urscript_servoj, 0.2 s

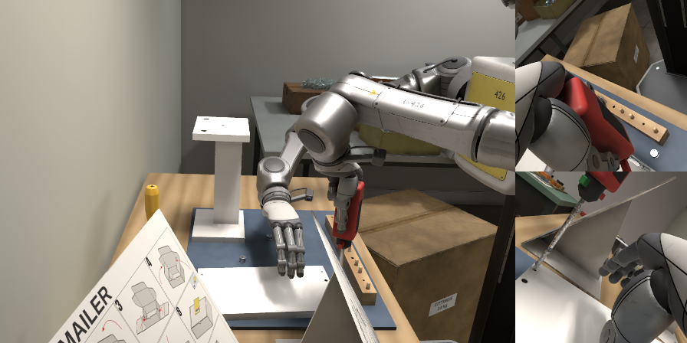R joints 69 22 -88 67 -20 26 87, 611 192 66, 1 47 -88, -1 88 47, 99, tips 9 -7 132, 25 109 135, 7 108 136, -11 109 131. L joints 72 71 -62 107 130 -83 -69, 525 248 203, -7 4 -100, 50 86 0, 35, tips 14 -25 133, 25 -76 135, 8 -76 135, -11 -47 60. Torso joints 679. Base. Camera 805 1023 590, -13 -93 -35, -99 12 6
servoj([1.2108, 0.3859, -1.5439, 1.1750, -0.3456, 0.4572, 1.5108]) # right
rq_move(12) # right
set_thumb([0.009, -0.007, 0.132]) # right
set_index([0.025, 0.109, 0.135]) # right
set_middle([0.007, 0.108, 0.136]) # right
set_ring([-0.011, 0.109, 0.131]) # right
servoj([1.2604, 1.2332, -1.0816, 1.8632, 2.2765, -1.4459, -1.1968]) # left
rq_move(169) # left
set_thumb([0.014, -0.025, 0.133]) # left
set_index([0.025, -0.076, 0.135]) # left
set_middle([0.008, -0.076, 0.135]) # left
set_ring([-0.011, -0.047, 0.060]) # left
set_torso([0.679])
set_base([0.000, 0.000, 0.0000])

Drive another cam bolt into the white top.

servoj([1.1674, 0.3702, -1.5133, 1.1492, -0.3374, 0.4765, 1.4644]) # right
rq_move(0) # right
set_thumb([0.007, -0.018, 0.129]) # right
servoj([1.2568, 1.2306, -1.0841, 1.8565, 2.2760, -1.4470, -1.2009]) # left
rq_move(204) # left
set_thumb([0.030, -0.072, 0.110]) # left
set_index([0.023, -0.051, 0.127]) # left
set_middle([0.006, -0.048, 0.121]) # left
set_torso([0.678])
set_base([0.000, 0.000, -0.0004])
